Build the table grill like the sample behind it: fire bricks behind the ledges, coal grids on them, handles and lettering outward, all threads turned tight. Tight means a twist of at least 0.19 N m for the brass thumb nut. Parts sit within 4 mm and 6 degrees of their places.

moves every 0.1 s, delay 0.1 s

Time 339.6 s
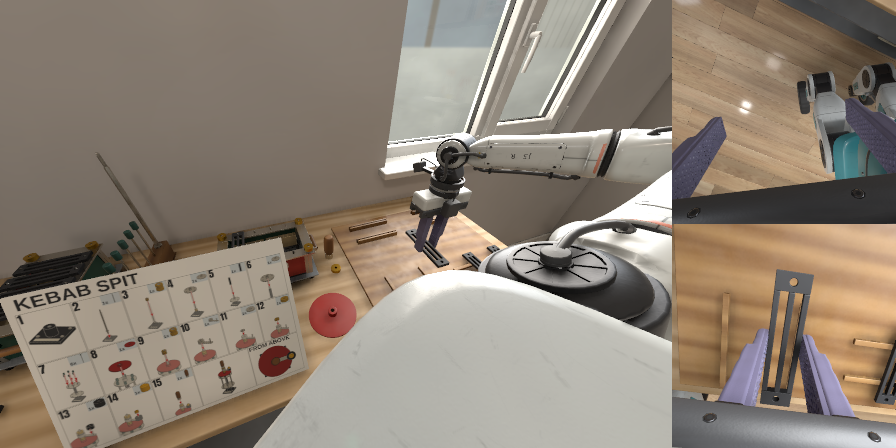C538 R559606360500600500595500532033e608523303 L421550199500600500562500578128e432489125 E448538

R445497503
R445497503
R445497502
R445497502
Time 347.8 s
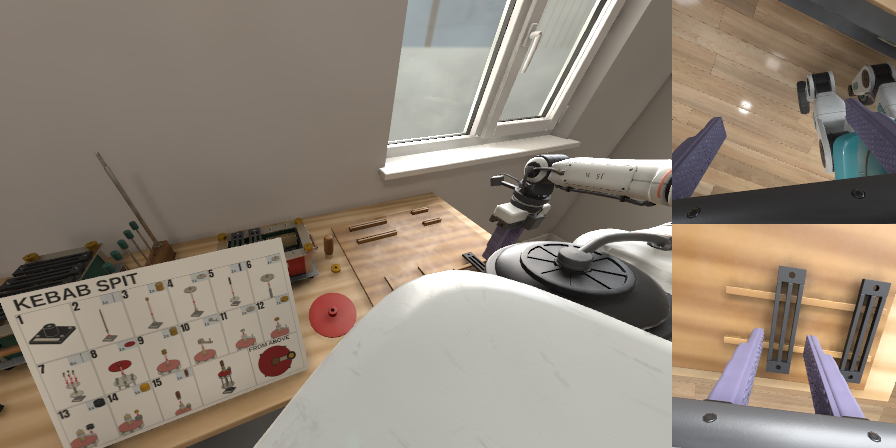C538 R615620362500600500595500532043e614528291 L421550199500600500562500578128e432490125 E448538

R500516500
R500506500
hold
hold
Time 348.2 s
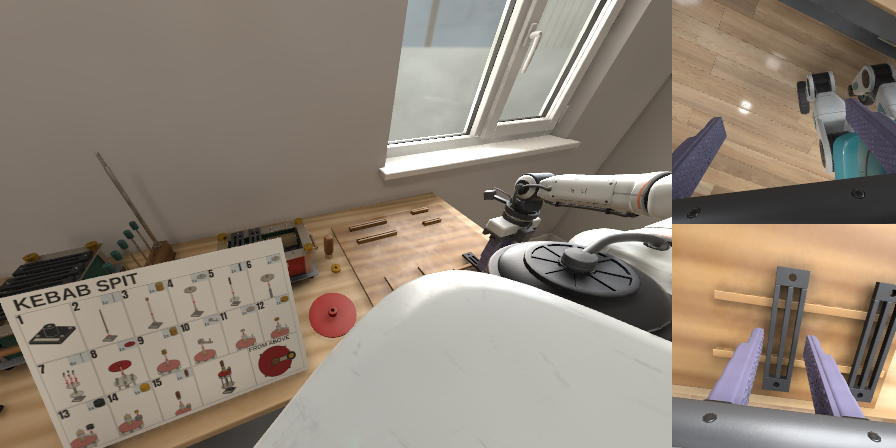C538 R615628362500600500595500532043e614530293 L421550199500600500562500578128e432489125 E448538

R499503500
R499507501e500505502
R499512502e500509503
R499514501e499507505
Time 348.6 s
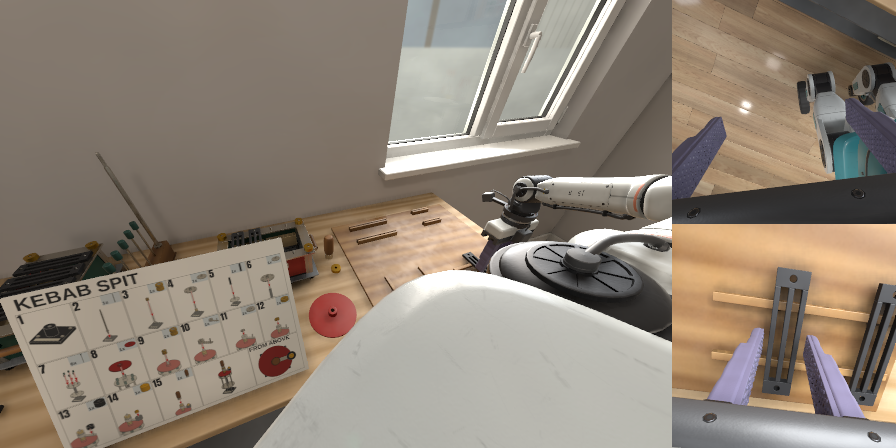C538 R615631362500600500595500532043e614531293 L421550199500600500562500578128e432490125 E448538

R500511500
R500505500
R500502500
hold
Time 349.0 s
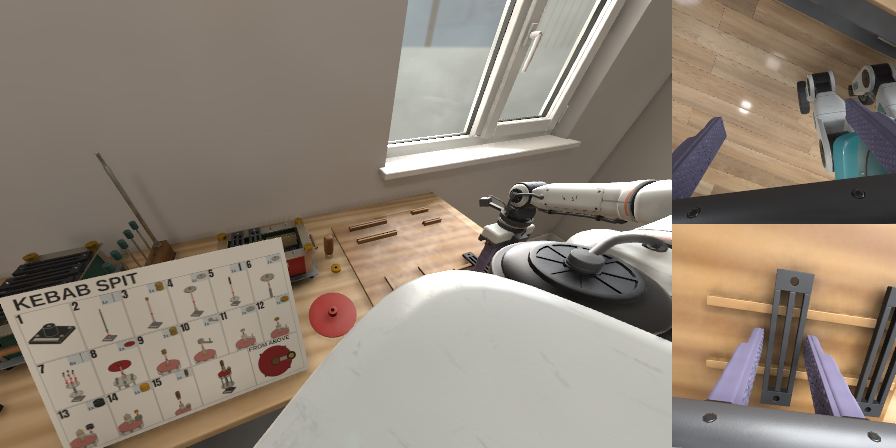C538 R615634362500600500595500532043e613533295 L421550199500600500562500578128e432489125 E448538

hold
R500500501500500500460
R500500501500500500460
R499500500500500500460
R499500500500500500462
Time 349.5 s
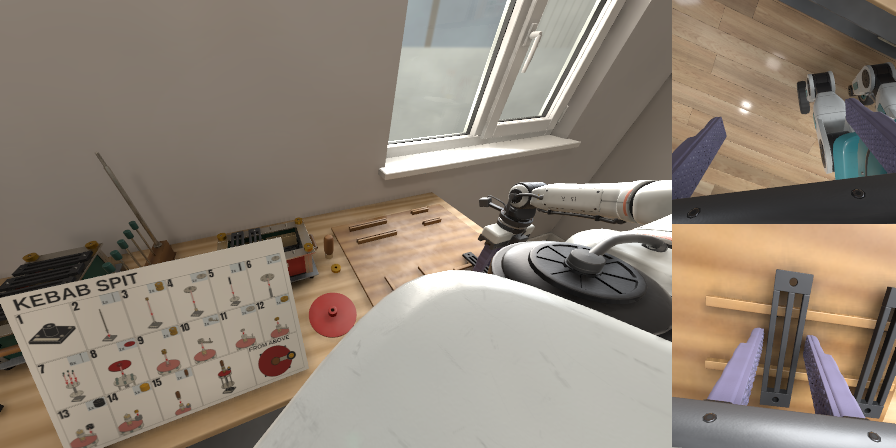C538 R615634362500600500595500532038e613533295 L421550199500600500562500578128e432489125 E448538

R500499500
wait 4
R500500500
R500499500
R500494500
R500487500
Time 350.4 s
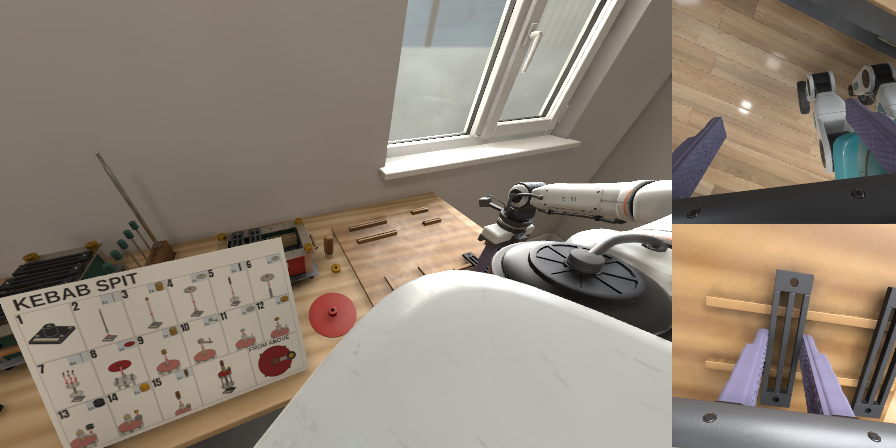C538 R615634362500600500595500532033e613532295 L421550199500600500562500578128e432489125 E448538

R500473499
R500459499e502486490
R497452499e502486489
R492454500e501487491
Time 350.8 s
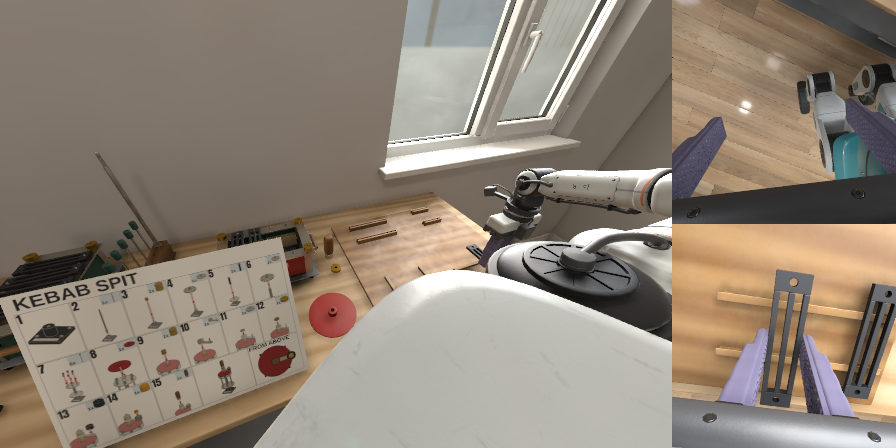C538 R615620362500600500595500532033e614527291 L421550199500600500562500578128e432489125 E448538

R477467501
R461481502
R450491502
R446495502
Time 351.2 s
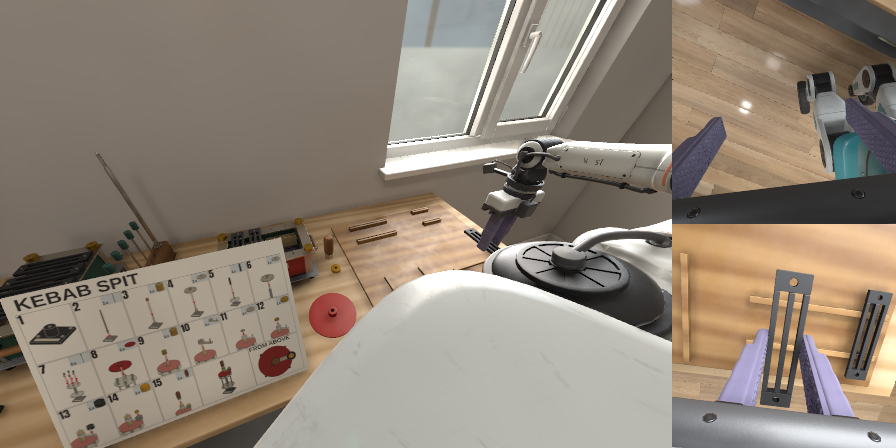C538 R602608363501600501595499532033e613522291 L421550199500600500562500578128e432489125 E448538

R444497502e494501518
R444497502e494505519
R444497503
R444497502
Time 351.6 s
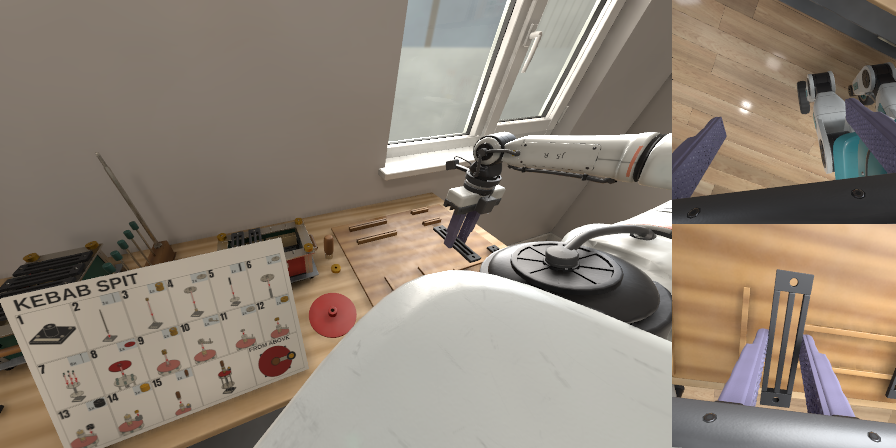C538 R581607364501600500595499532033e611523297 L421550199500600500562500578128e432489125 E448538

R444497502
R444496502
R444496502
R444497502
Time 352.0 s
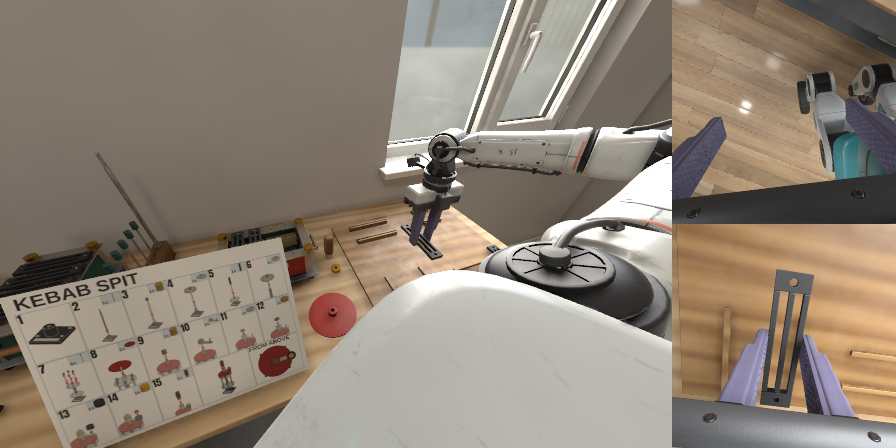C538 R553605365501600500595499532033e603526314 L421550199500600500562500578128e432489125 E448538

R445497502
R445496502
R444496502
R444497503
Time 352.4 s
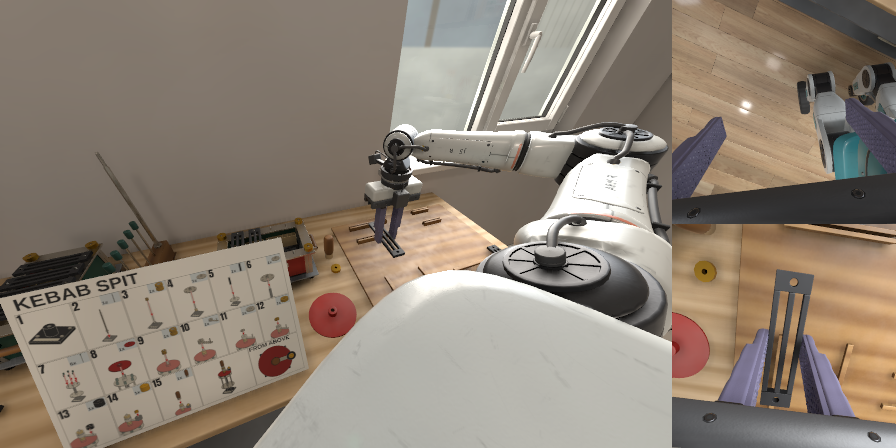C538 R531604366500600500595499532033e594532325 L421550199500600500562500578128e432489125 E448538

R444497503
R444497502e455518527
R444496502
R444496502
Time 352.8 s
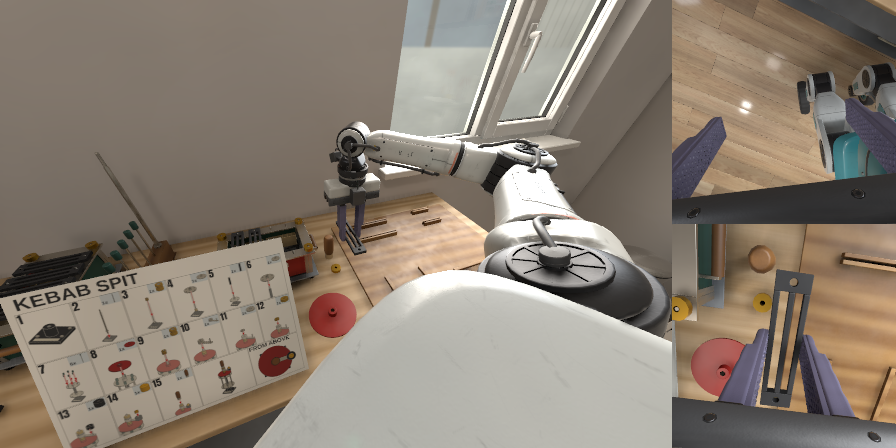C538 R507603367501600500595500532033e575542339 L421550199500600500562500578128e432489125 E448538

R445497502500499501500
R445496502
R444497502
R444497502
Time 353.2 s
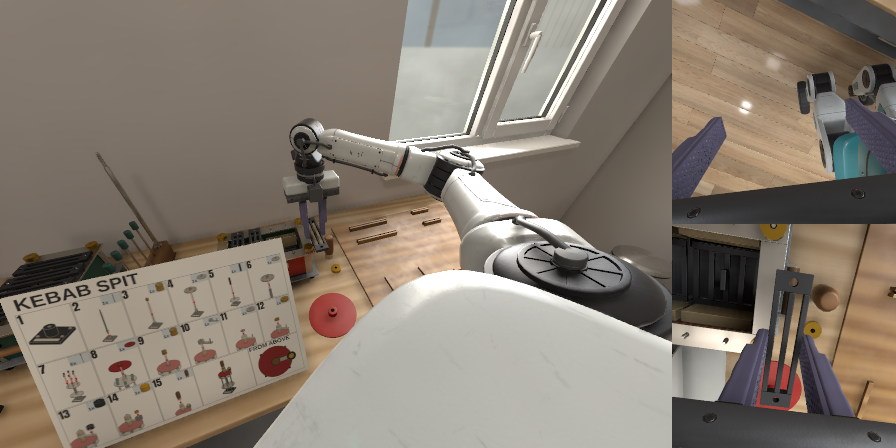C538 R482602369500600499594500533033e552547346 L421550199500600500562500578128e432489125 E448538

R447499502
R453501502
R467504502
R482506501
